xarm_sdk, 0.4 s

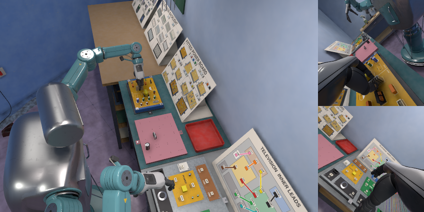R 404 -252 1120, 0 0 -100, 100 0 0, 96, tips 15 -12 123, 21 106 124, 4 106 125. L 511 452 914, 0 -6 -100, -7 100 -6, 4, tips 15 -33 124, 16 -59 125, 7 -45 63. Base. Camera 318 -536 1916, 20 61 -76, 96 -28 3
right.set_servo_cartesian([403.6, -252.2, 1119.8, -180.0, 0.0, 90.0])
right.set_gripper_position(850)
right.move_thumb(15.0, -12.0, 123.1)
right.move_index(21.2, 105.6, 124.3)
right.move_middle(4.0, 106.3, 125.3)
left.set_servo_cartesian([511.2, 451.9, 914.1, -176.6, -0.3, -175.9])
left.set_gripper_position(32)
left.move_thumb(14.6, -33.4, 124.1)
left.move_index(15.9, -59.0, 125.3)
left.move_middle(6.9, -45.1, 63.0)
base.move(0.0, 0.0, 0.0)

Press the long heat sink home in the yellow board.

right.set_servo_cartesian([403.6, -252.2, 1119.6, -180.0, 0.0, 90.0])
left.set_servo_cartesian([511.1, 451.9, 918.9, -176.6, -0.3, -175.9])
left.set_gripper_position(57)
left.move_thumb(14.7, -32.2, 124.1)
left.move_index(15.4, -61.1, 125.3)
left.move_middle(6.9, -45.1, 68.2)
base.move(-0.1, 0.1, 0.0)
